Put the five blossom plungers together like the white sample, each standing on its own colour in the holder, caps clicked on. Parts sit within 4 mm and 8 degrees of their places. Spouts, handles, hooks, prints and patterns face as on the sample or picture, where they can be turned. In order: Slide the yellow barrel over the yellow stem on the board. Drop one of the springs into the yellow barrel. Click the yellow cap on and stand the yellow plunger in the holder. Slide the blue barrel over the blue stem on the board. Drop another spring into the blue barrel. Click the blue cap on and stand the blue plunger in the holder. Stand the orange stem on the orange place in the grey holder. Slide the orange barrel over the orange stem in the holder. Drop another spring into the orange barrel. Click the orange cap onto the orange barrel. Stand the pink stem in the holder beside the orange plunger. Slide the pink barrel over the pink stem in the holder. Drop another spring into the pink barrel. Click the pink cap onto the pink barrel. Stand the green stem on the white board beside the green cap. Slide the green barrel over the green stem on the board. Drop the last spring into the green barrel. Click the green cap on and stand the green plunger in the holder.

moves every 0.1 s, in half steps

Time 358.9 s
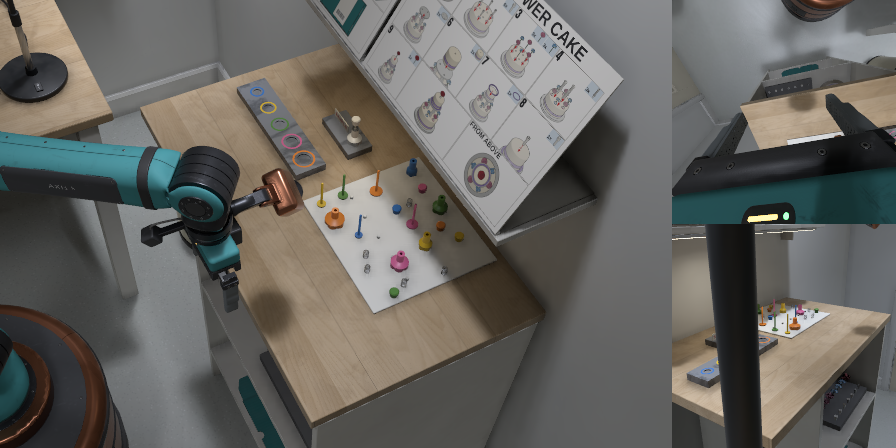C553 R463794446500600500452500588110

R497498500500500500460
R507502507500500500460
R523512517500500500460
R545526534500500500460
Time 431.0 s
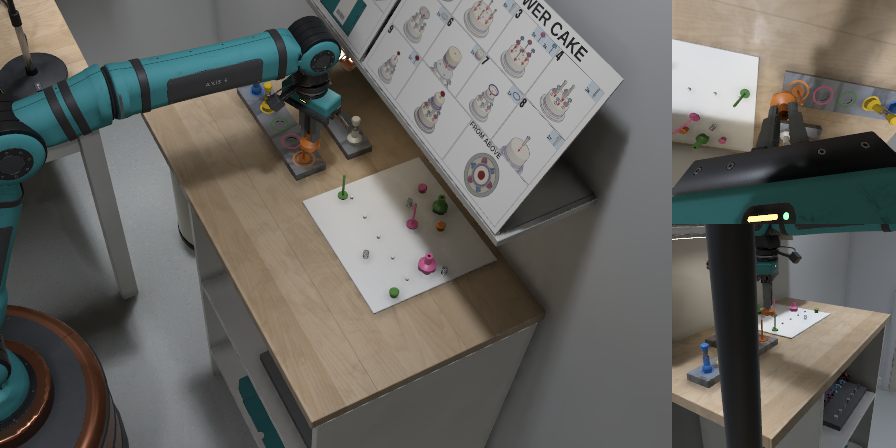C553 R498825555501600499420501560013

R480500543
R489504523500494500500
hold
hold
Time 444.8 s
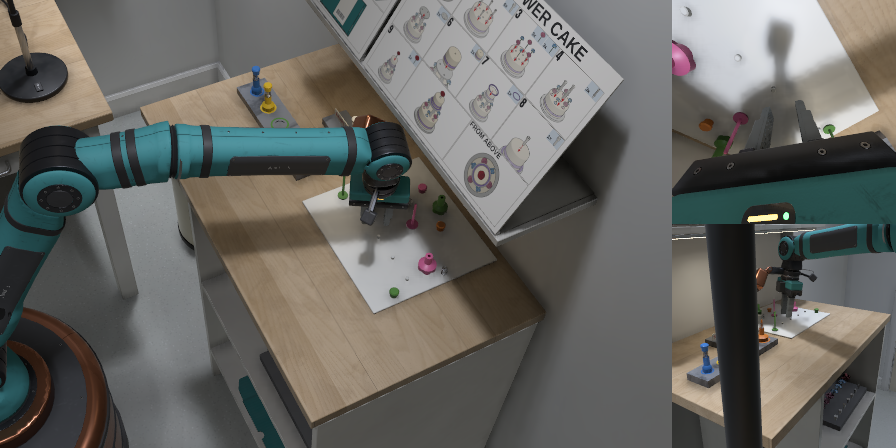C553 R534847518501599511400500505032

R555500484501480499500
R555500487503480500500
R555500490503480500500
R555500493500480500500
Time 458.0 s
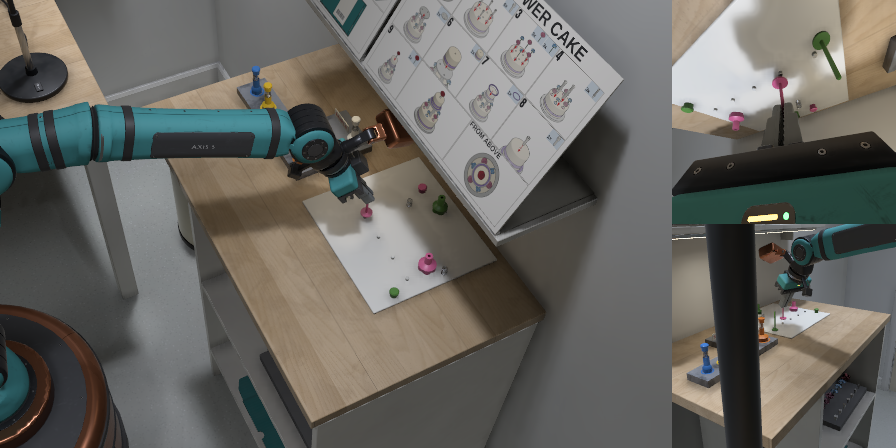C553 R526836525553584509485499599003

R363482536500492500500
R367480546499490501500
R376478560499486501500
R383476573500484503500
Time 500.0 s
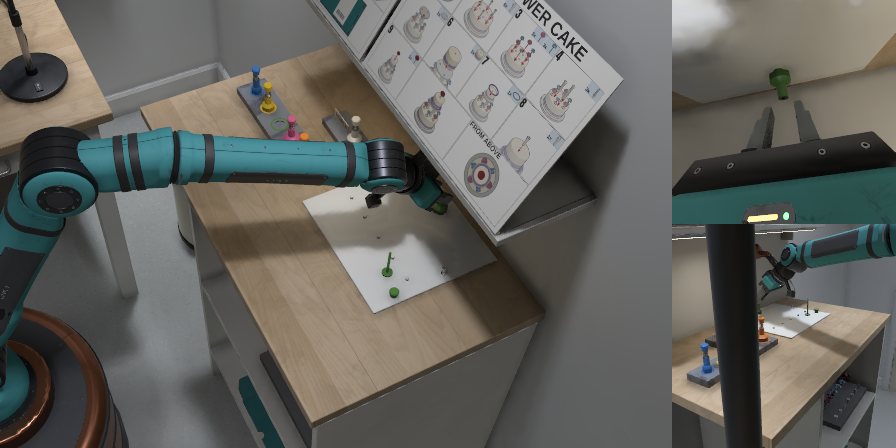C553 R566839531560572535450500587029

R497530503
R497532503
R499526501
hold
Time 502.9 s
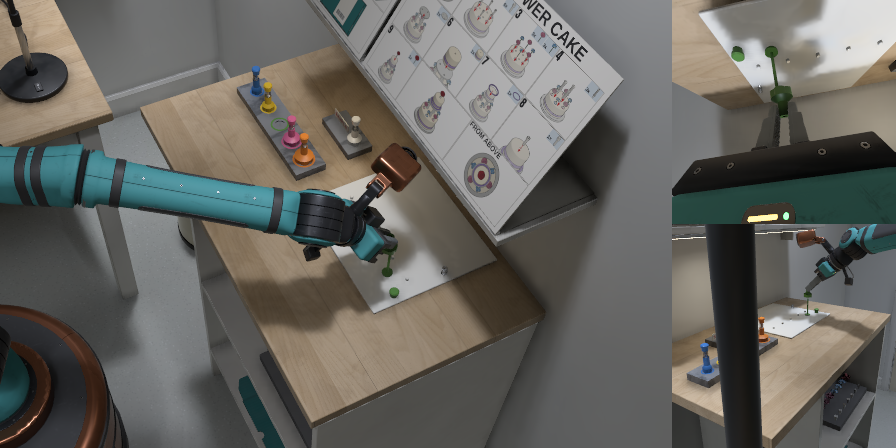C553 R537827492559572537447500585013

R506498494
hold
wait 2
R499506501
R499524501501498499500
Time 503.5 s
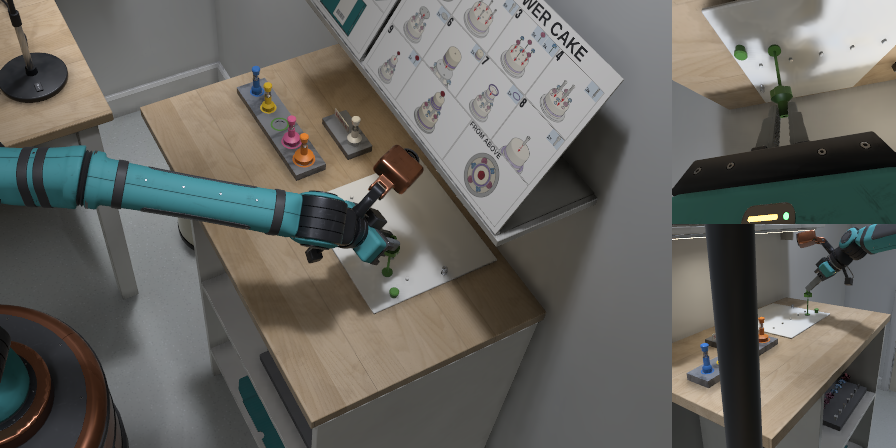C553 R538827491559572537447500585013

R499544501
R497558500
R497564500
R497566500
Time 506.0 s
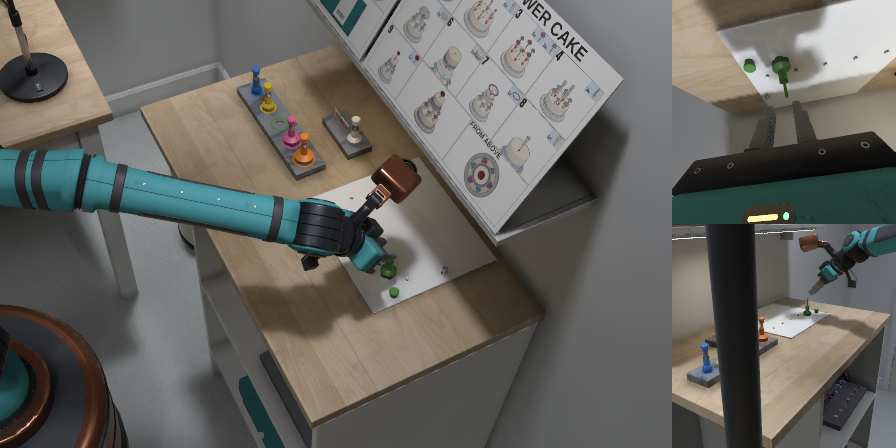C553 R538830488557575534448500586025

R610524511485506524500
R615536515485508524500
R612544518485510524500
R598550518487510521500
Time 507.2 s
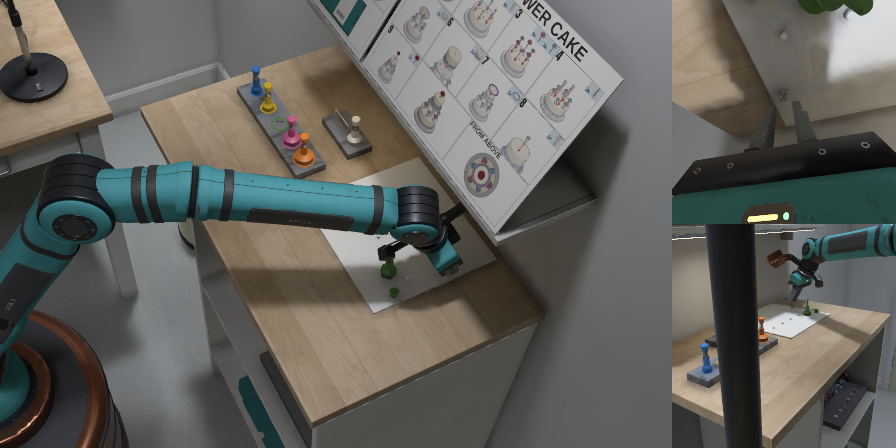C553 R567846492540590520456500590025

hold
R497498500
R497508500
R494518500499500501500
R496522501
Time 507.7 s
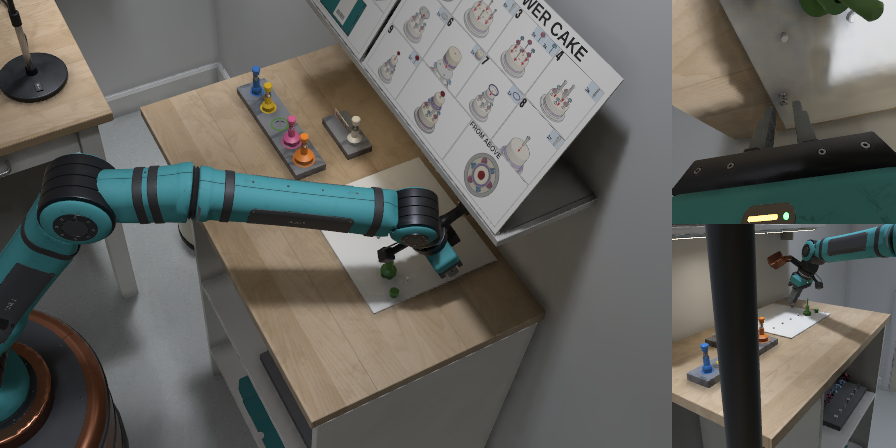C553 R567848492539590520456500590025

R496520501
R497514500
R497506500
hold
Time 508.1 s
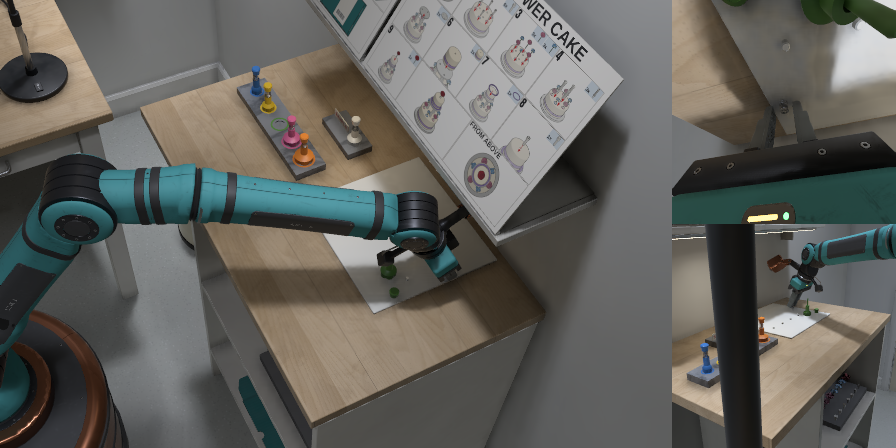C553 R567850492539590519456500590025

hold
hold
R497496500500500500475
hold
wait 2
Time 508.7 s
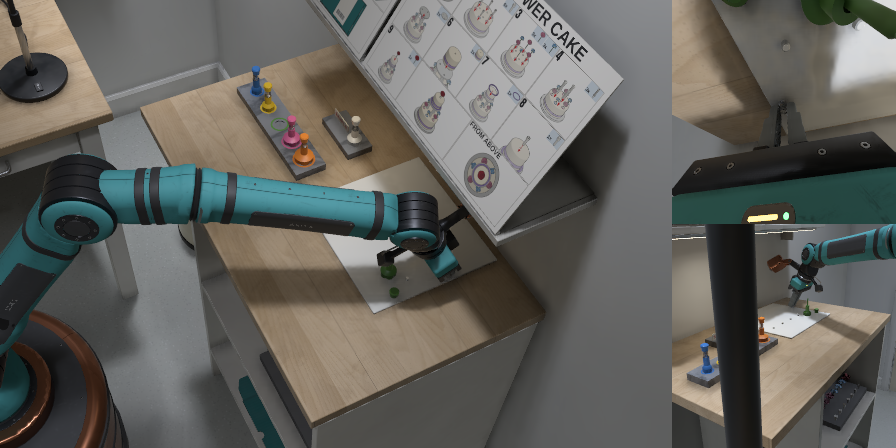C553 R567850492539590519456500590010

R496486501
R494468500
R476444502
R448426499
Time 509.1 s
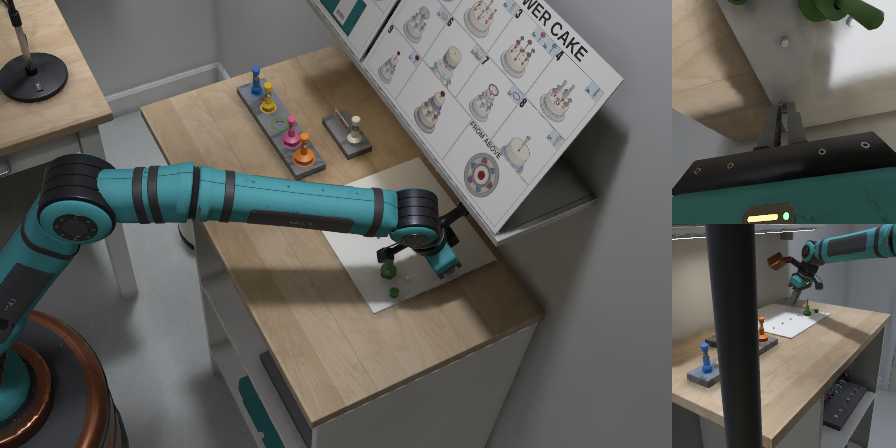C553 R566847492539590519456500590010

R415418498
R390424498
R384438498
R393456498500500500500
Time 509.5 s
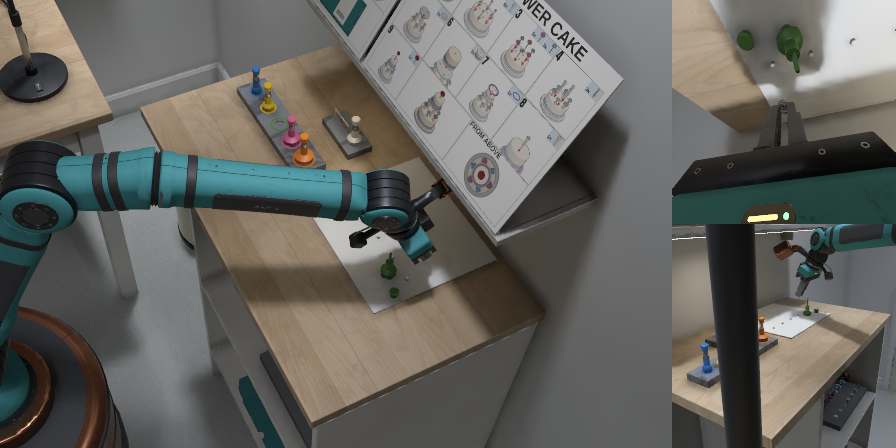C553 R551835492539590520456500590010

R415470498
R439484499
R463492500
hold
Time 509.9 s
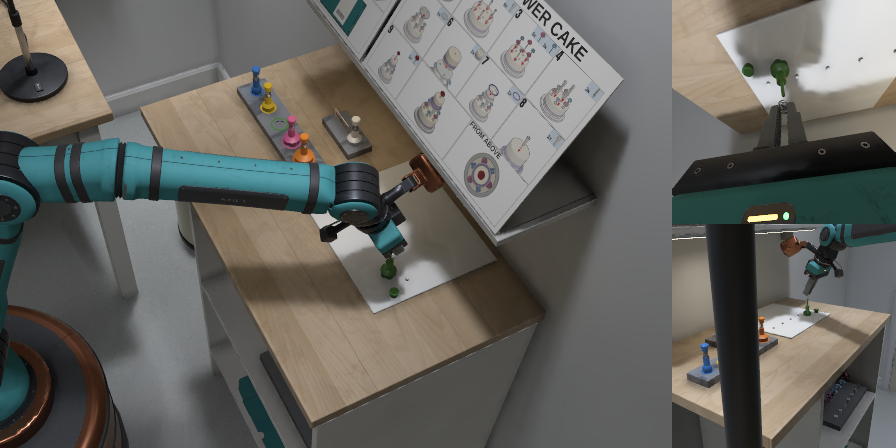C553 R540832492539590520456500590010

hold
hold
R497496500
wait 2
R497498500
R499504501
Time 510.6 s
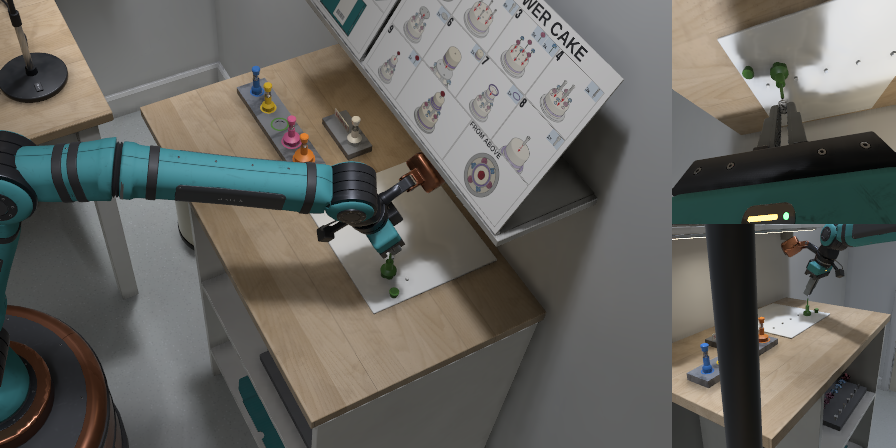C553 R539832492539590520456500590010

R497508503
R497512503
R497512503
R497512500
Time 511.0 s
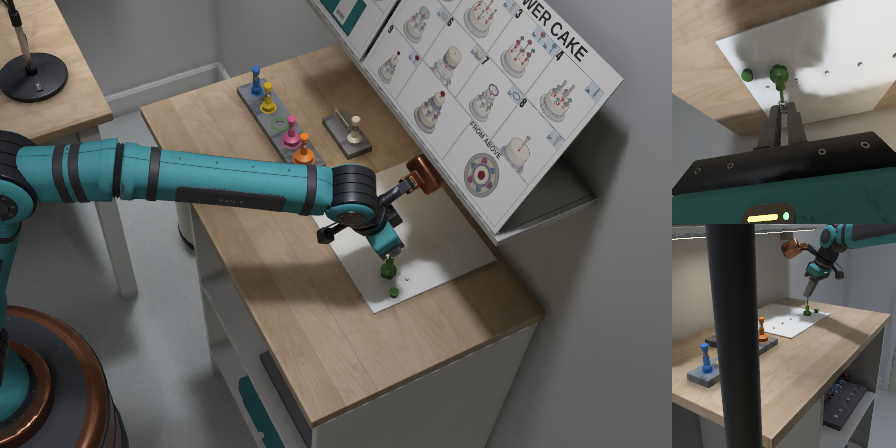C553 R539834492539590520456500590010

R497512500
R497512500
R499512501
R499512501
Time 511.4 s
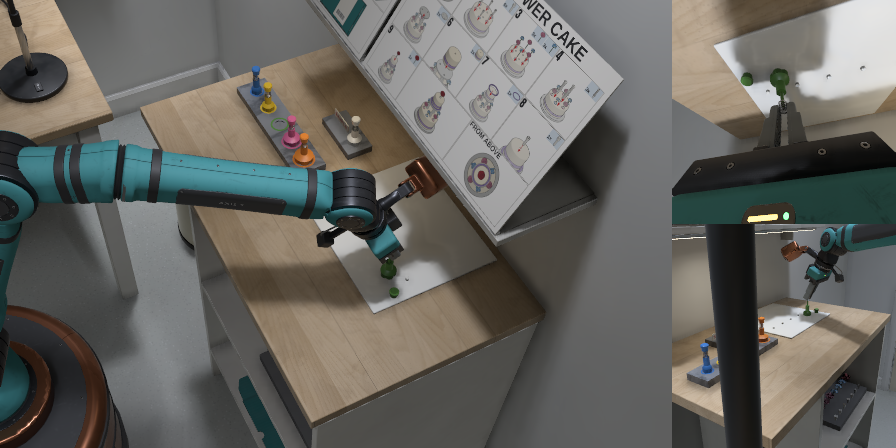C553 R539836492539590520456500590010

R499512501
R497512500
R497512500
R497512500
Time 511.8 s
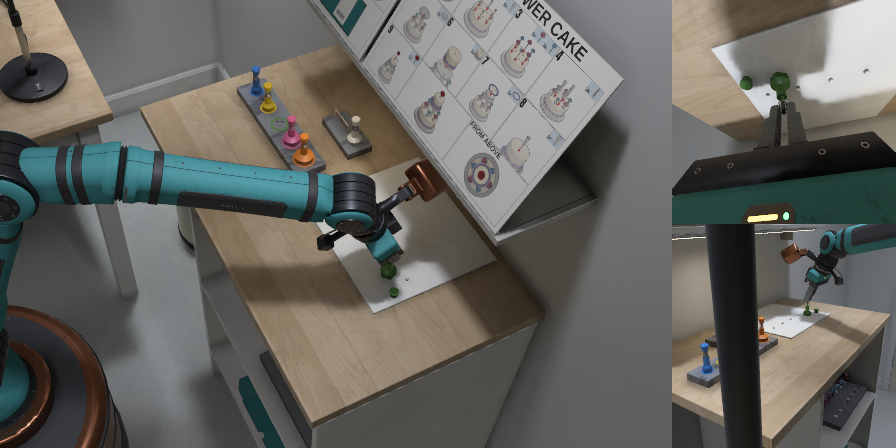C553 R539839492539590520456500590010

R497512500
R497508500
hold
hold
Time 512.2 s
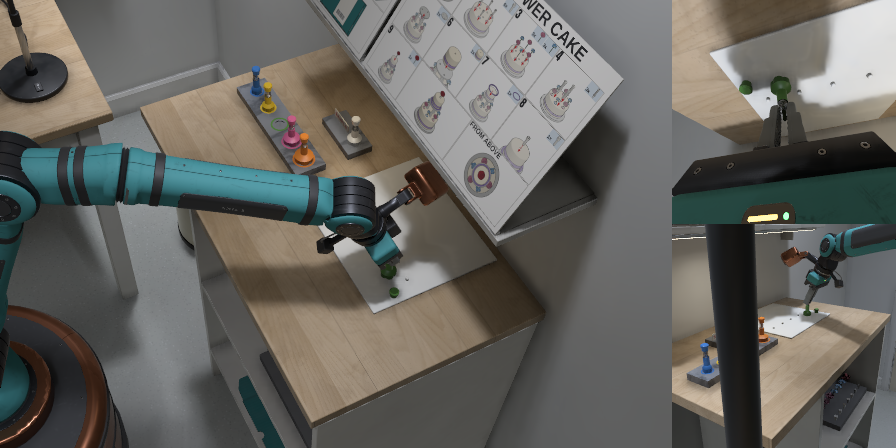C553 R539841492539590520456500590010

hold
R497498503500500500522
hold
hold
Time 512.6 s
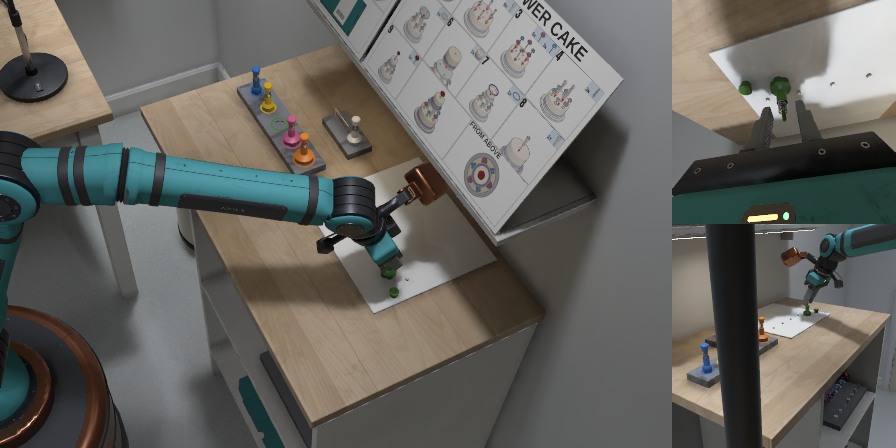C553 R539841492539590520456500590032

R497496500
R497494500
R497478500499500501500
R497456497497500506500
R500428483493500513500
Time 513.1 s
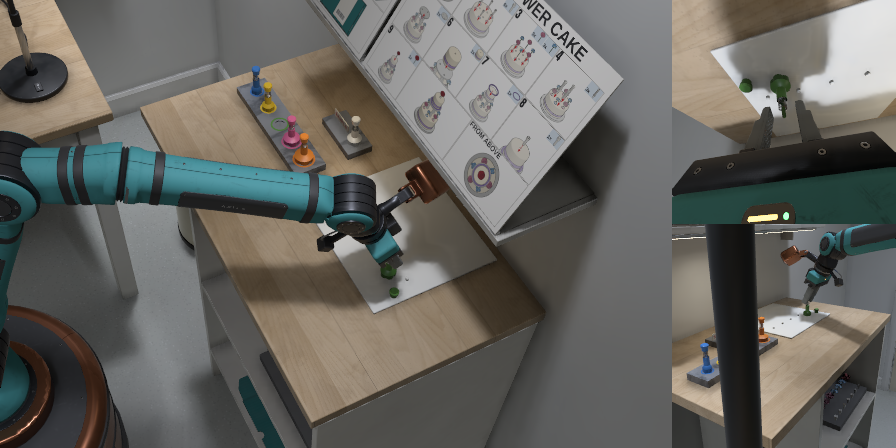C553 R539839492538590519456500590032

R503412463490500521500
R508450441486500528500
R510514428483500531500
R508572438485500530500
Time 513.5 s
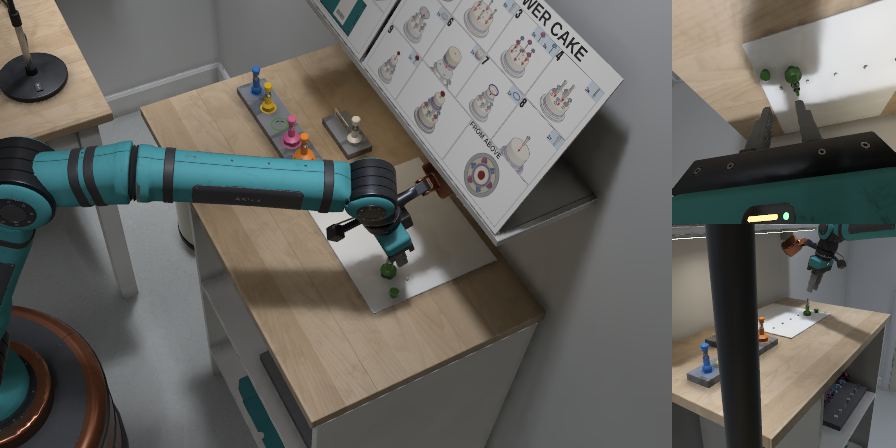C553 R540830484526596513456500590032

R503594458486500526500
R497580480490500518500
R496558493493500513500
R496532499
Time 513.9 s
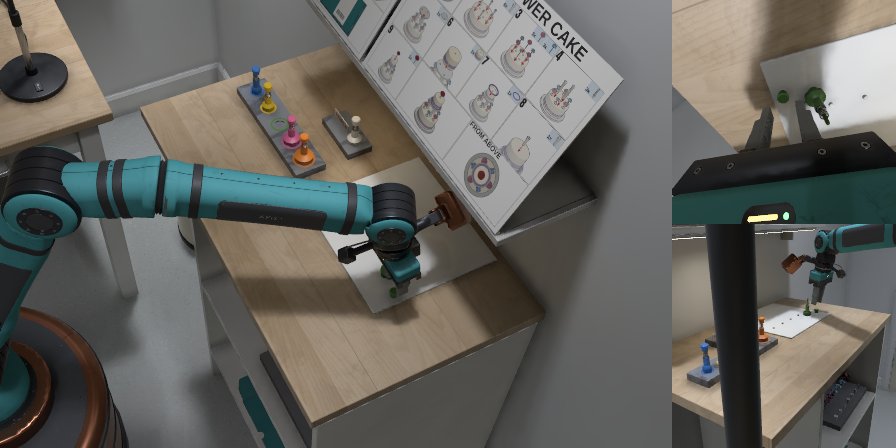C553 R541844479514599507456500590032

hold
R497504500
hold
hold
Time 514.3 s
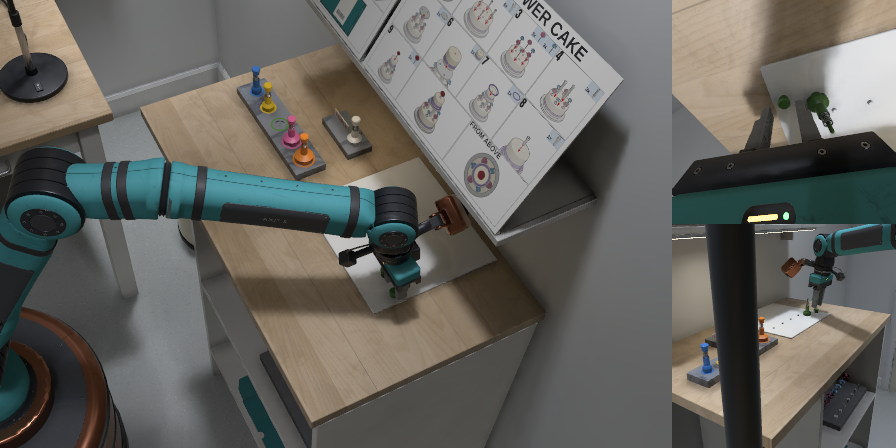C553 R541846479512599506456500590032

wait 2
R499506501
R499516501
R499522501
R499520501
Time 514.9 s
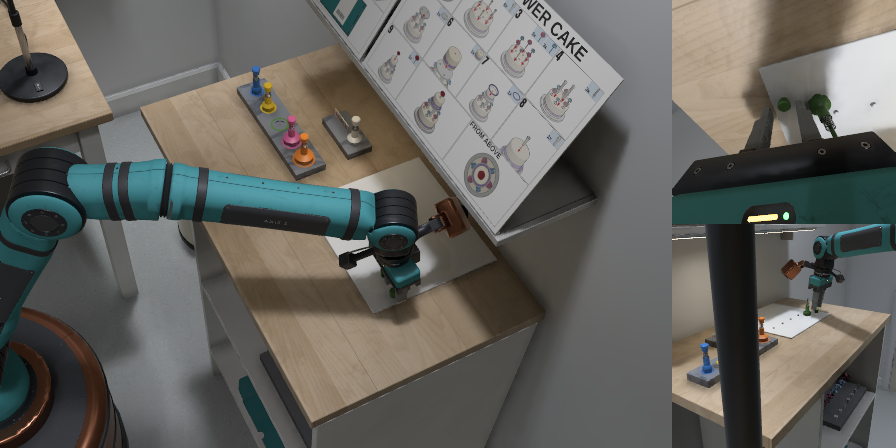C553 R541849479512599506456500590032

R497512500
hold
R497500500
hold
hold
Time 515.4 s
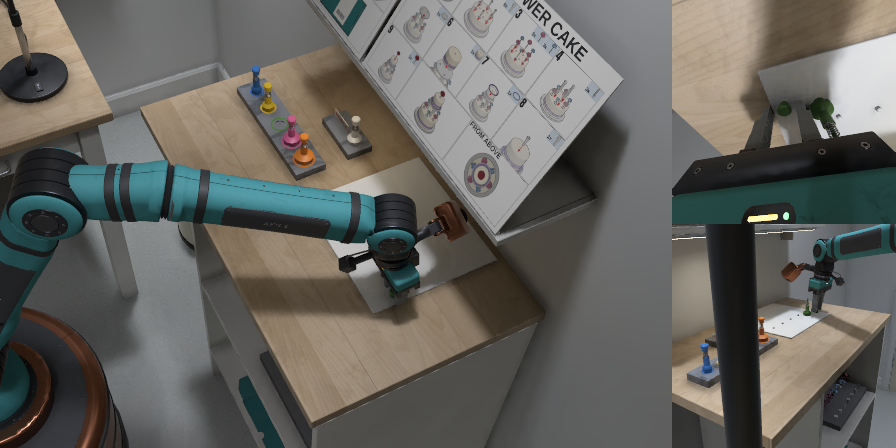C553 R541851479512599506456500590032

R499498501500500500468
hold
hold
R497496500
R497490500
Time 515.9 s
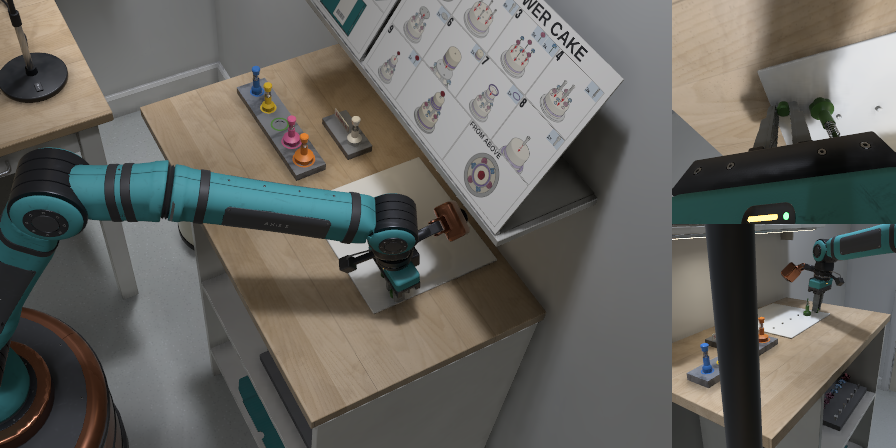C553 R541851479512599506456500590017

R497474500
R497450503
R497422506
R494404514
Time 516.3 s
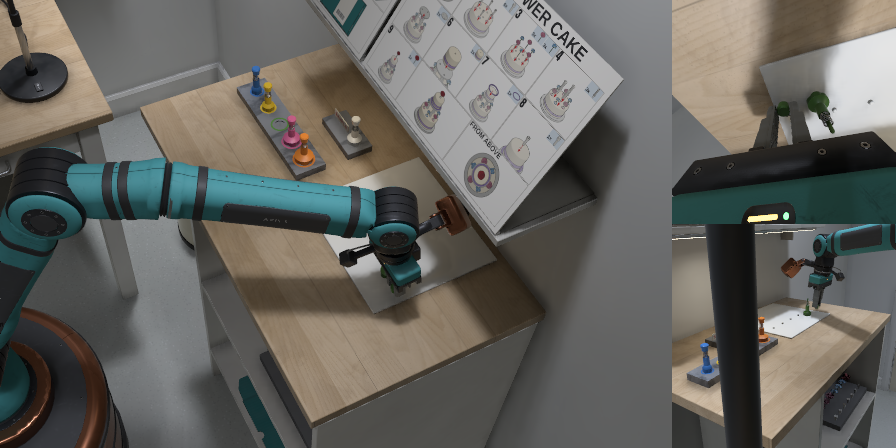C553 R541845479512599506456500590017

R492400534
R488416552
R485448564
R485478558
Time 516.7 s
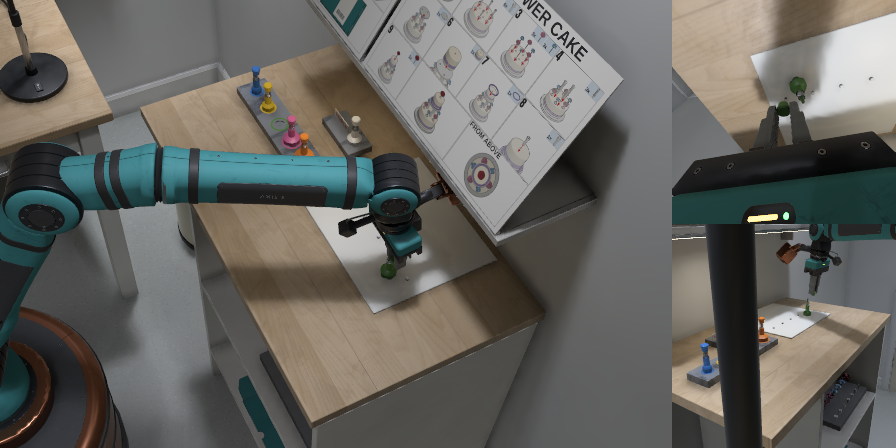C553 R540831486512599506456500590017

R488498544
R492504528
hold
R497500506
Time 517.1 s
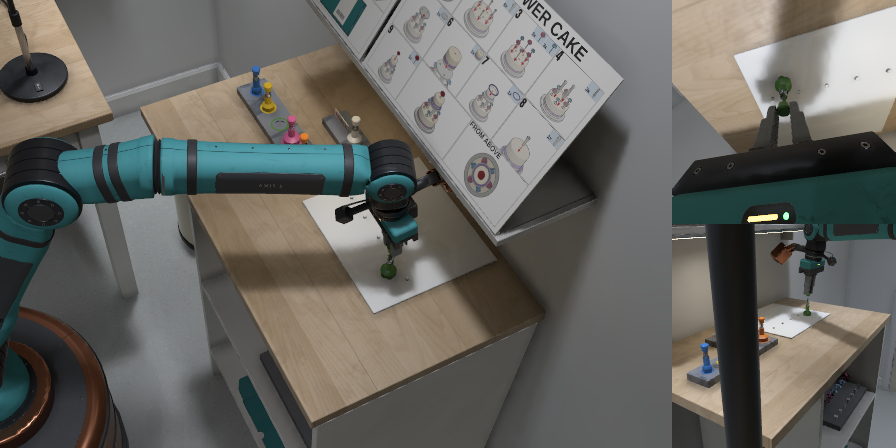C553 R539832491512599506456500590017

hold
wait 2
R497504500
R497512500
R497520500
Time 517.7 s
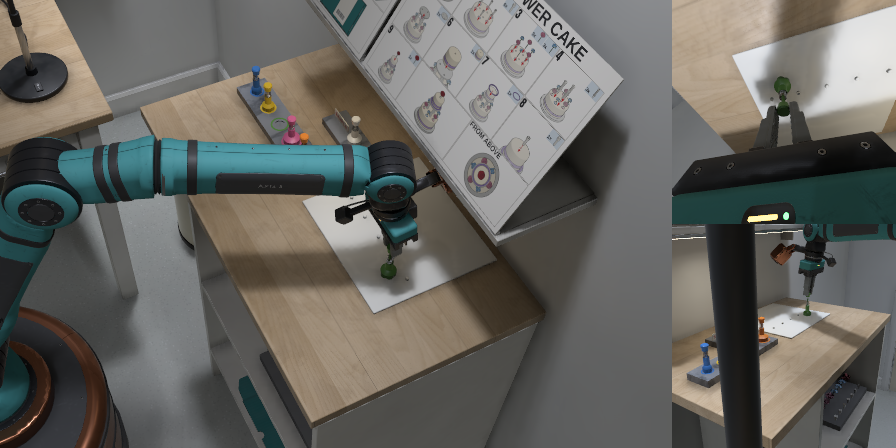C553 R539833491512599506456500590017

R496522501
R496524501
R499522501
R499520501
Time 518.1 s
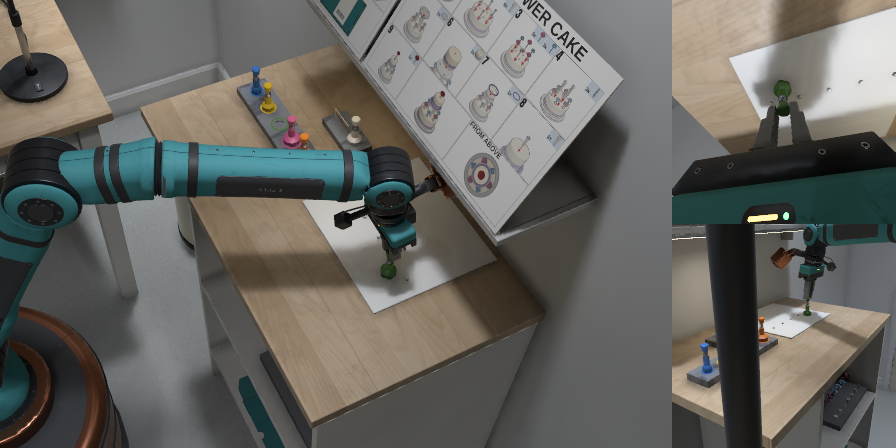C553 R538836492512599506456500590017

R499526501
hold
hold
R500516500
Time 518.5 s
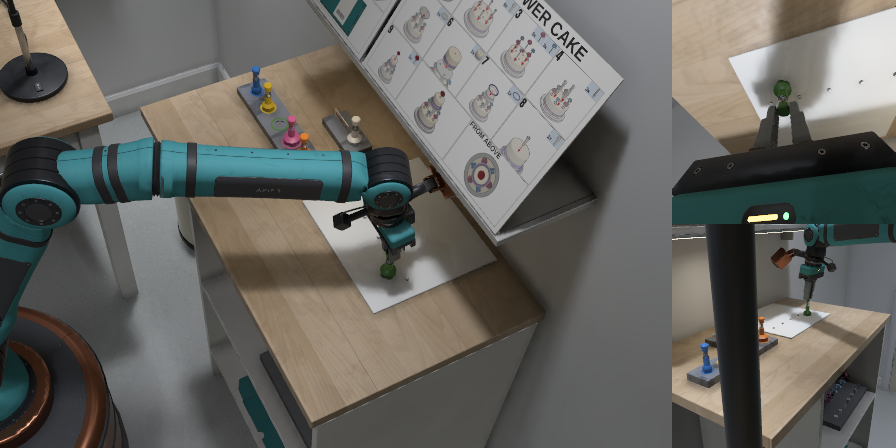C553 R538837492513599507456500590017

R500508500
hold
R499506501
hold
hold
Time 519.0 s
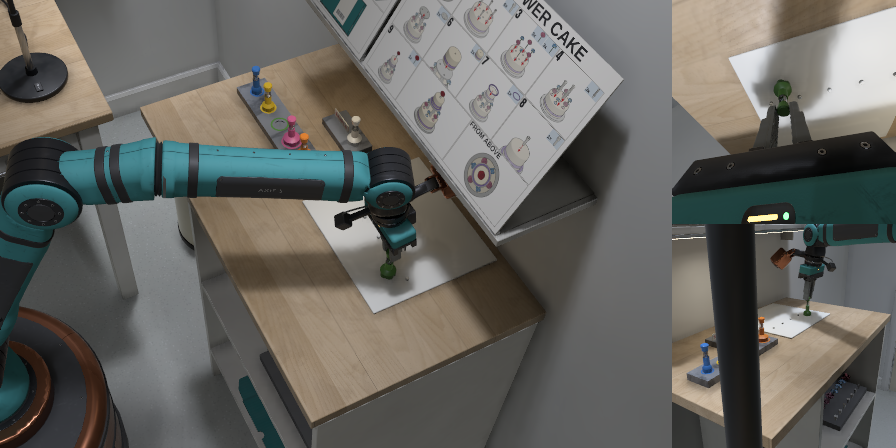C553 R539836492512599506456500590017

R497504500
R494486503
R486468509
R459460530
R428458553
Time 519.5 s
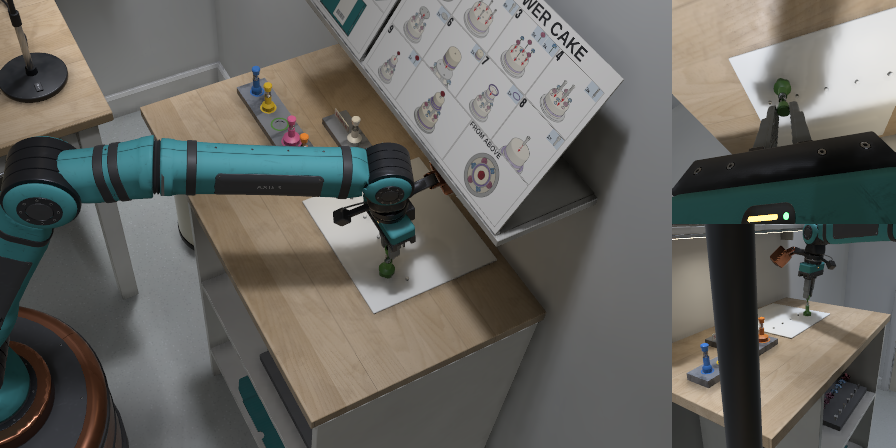C553 R537834493512599506456500590017

R403464573
R392470581
R389472584
R387474585
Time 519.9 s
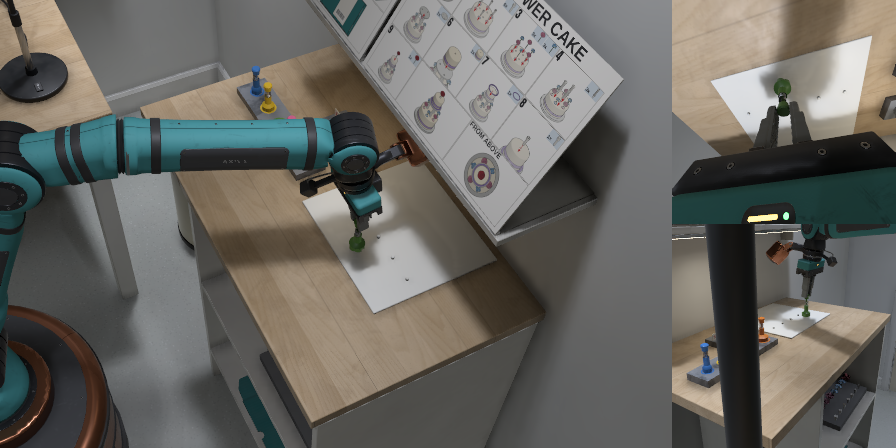C553 R521829505513599506456500590017

R389474587
R389474590
R390476591500502500500
R393480594
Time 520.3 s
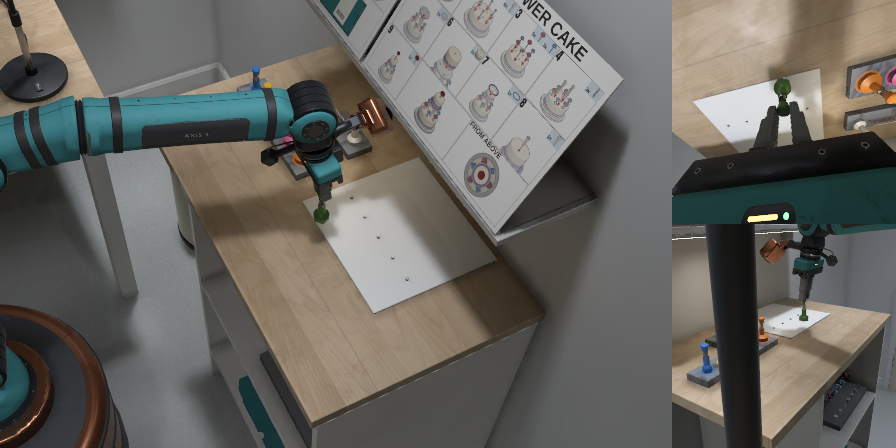C553 R504825519513599506456500590017

R399484600
R406488607501502501500
R416492614
R424496619501502501500
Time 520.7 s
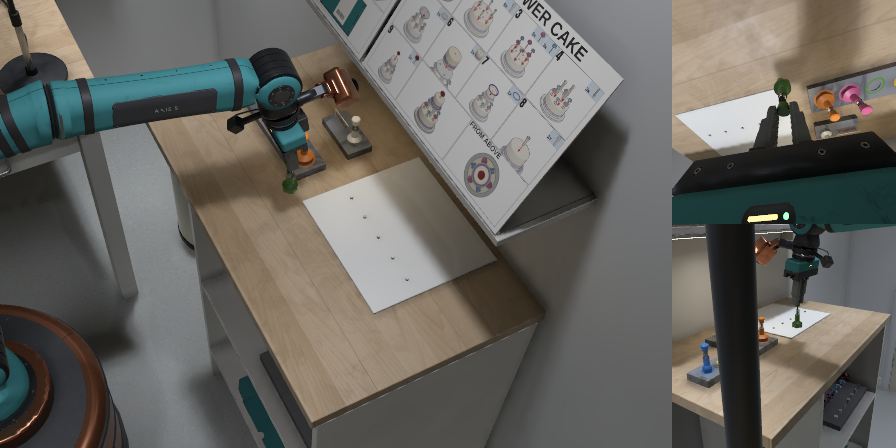C553 R488823536513599506457500590017

R436500625
R447500630501502499500
R465500635
R481498639
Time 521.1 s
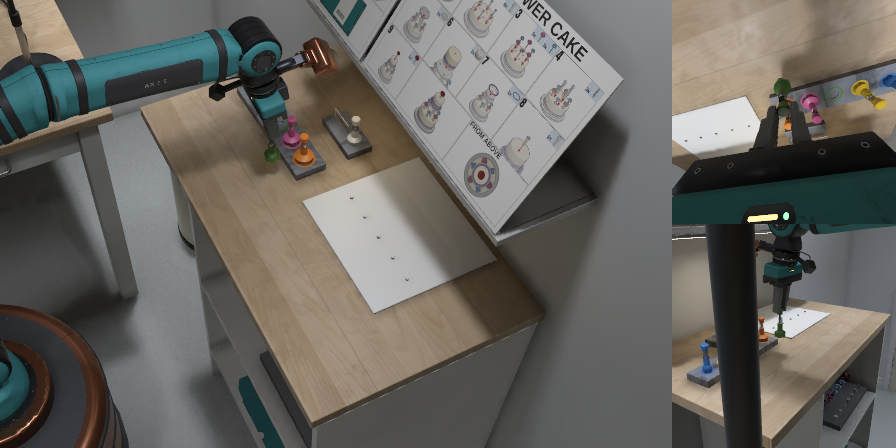C553 R480823557513599506458501591017

R499500637501502501500
R512502633
R519514612
R519526586
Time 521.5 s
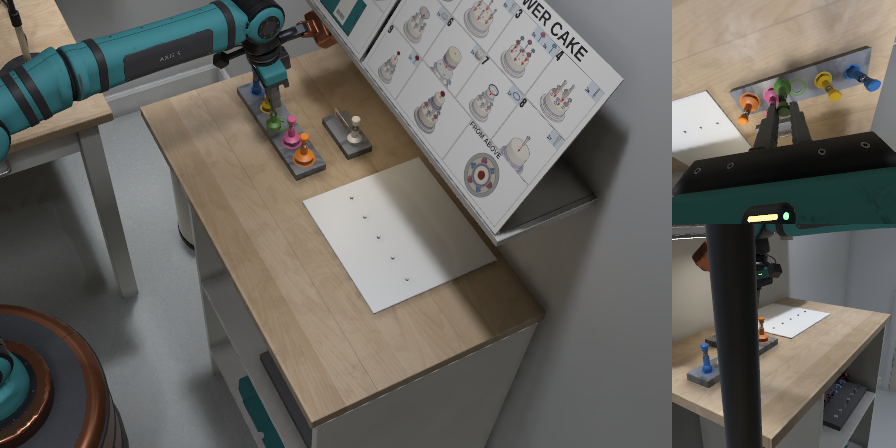C553 R481824579513599505459500591017

R512530551
R506528523
hold
hold
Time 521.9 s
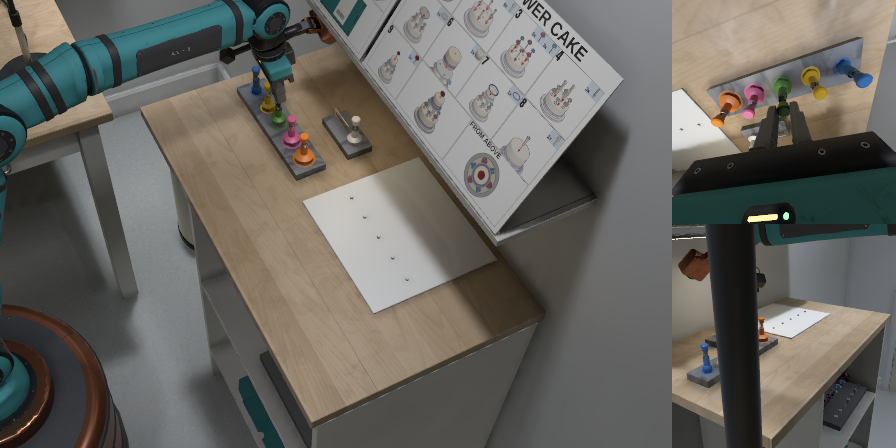C553 R482829585513599506459500591017

R500502497
hold
hold
hold
R499498499
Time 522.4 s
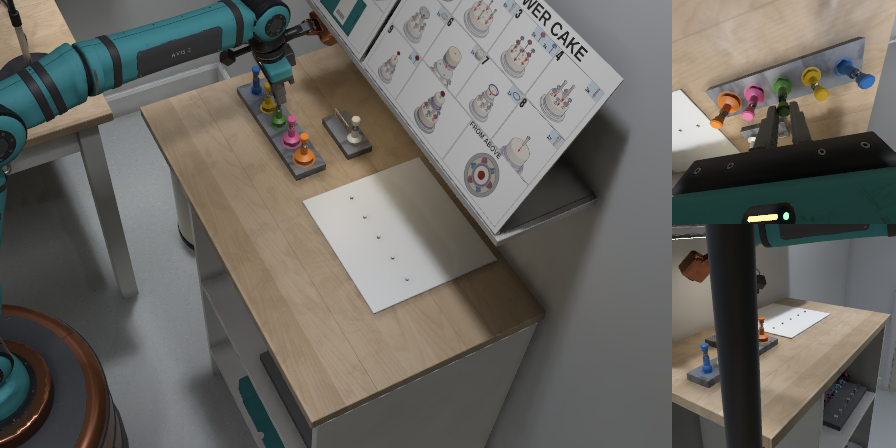C553 R483830585513599506459500591017

R501508499
R503516497
R503522497
R501518499
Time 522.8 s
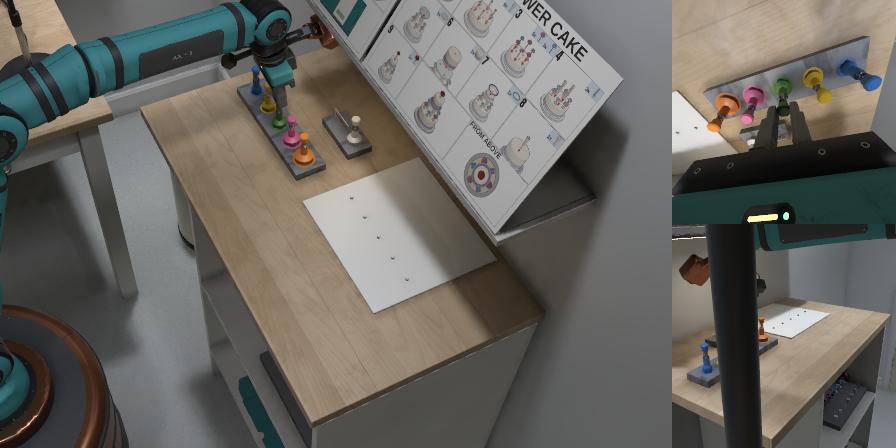C553 R483833585513599506459500591017

R499512499
hold
hold
hold
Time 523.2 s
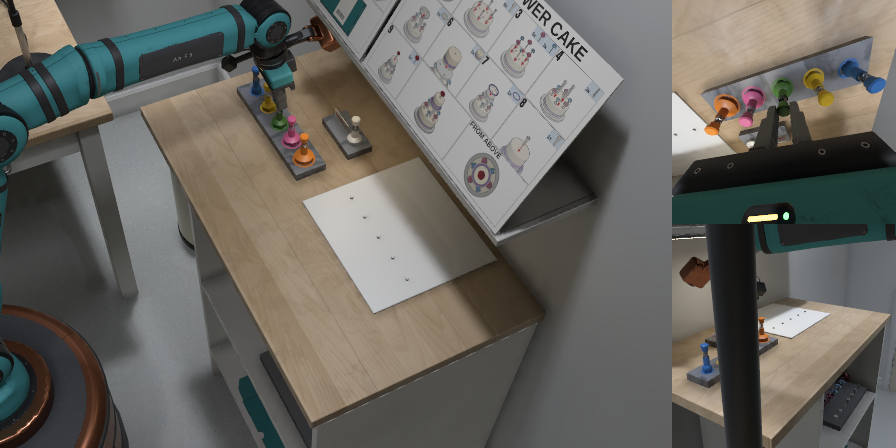C553 R483834585513599506459500591017

R500500497500500500519
hold
hold
R499496499
R497492497
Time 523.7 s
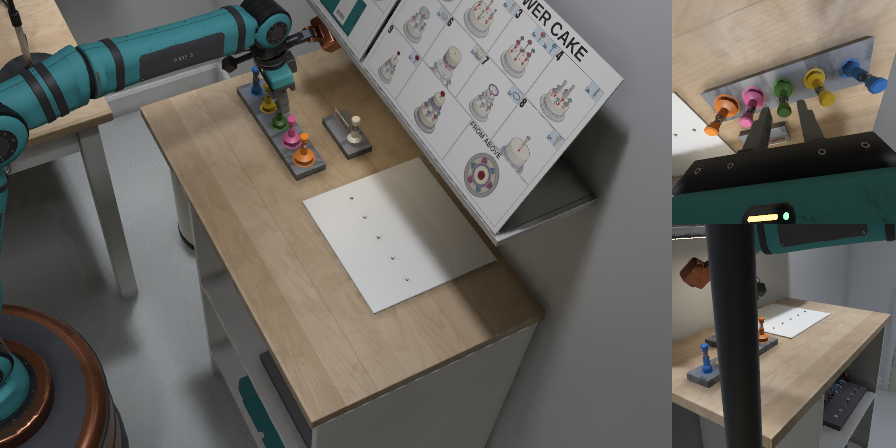C553 R483834585513599506459500591036

R493478496
R483460492
R459446479
R435442464
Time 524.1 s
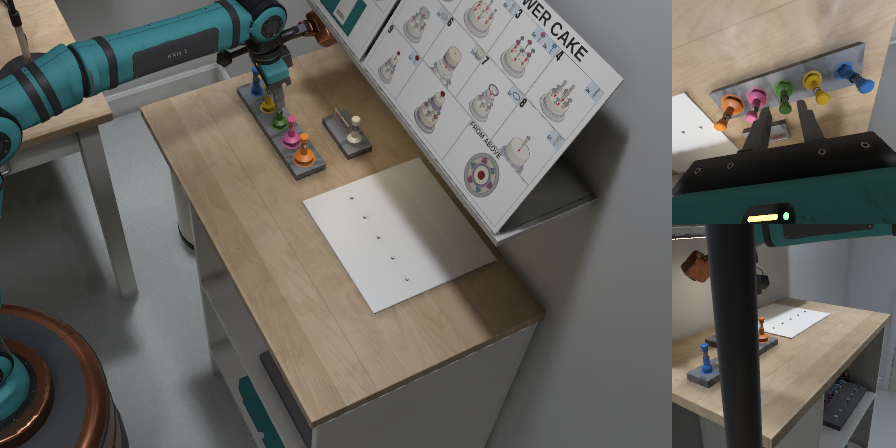C553 R480828583513599506459500591036

R416444454
R409452450
R421464458
R439474468
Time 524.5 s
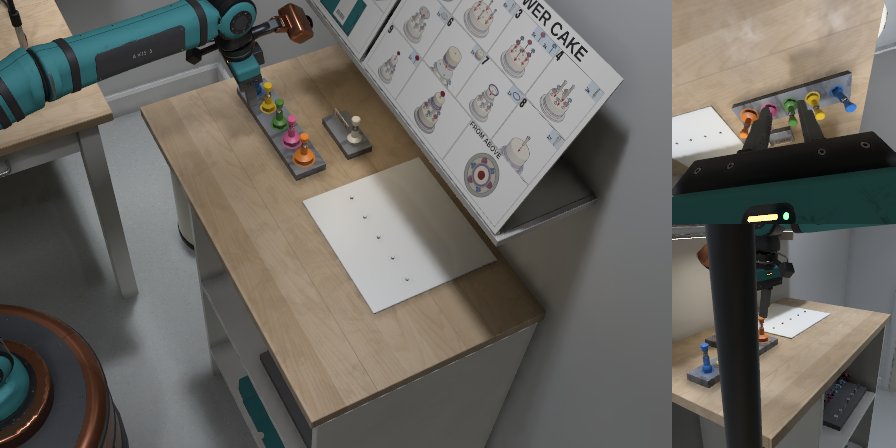C553 R466821576513599506458500591036

R465486482
hold
R493496496
hold
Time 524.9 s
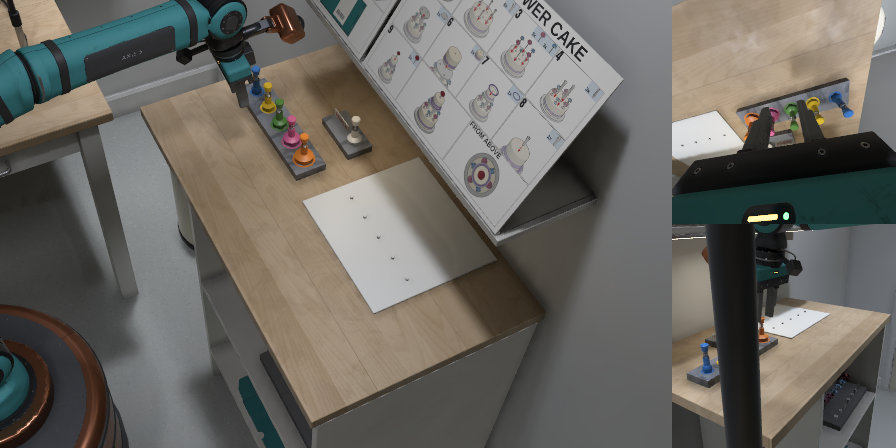C553 R463820575513599506459500591036

hold
hold
hold
hold
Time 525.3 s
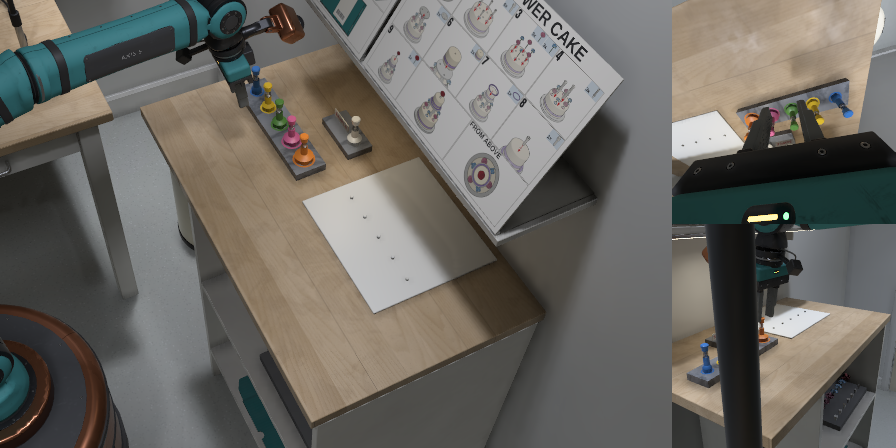C553 R463820575513599506459500591036

hold
hold
hold
hold
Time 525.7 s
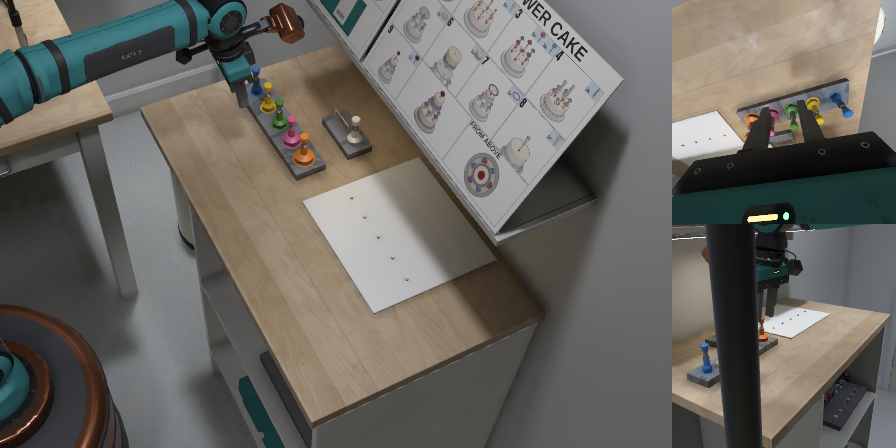C553 R463820575513599506459500591036

done
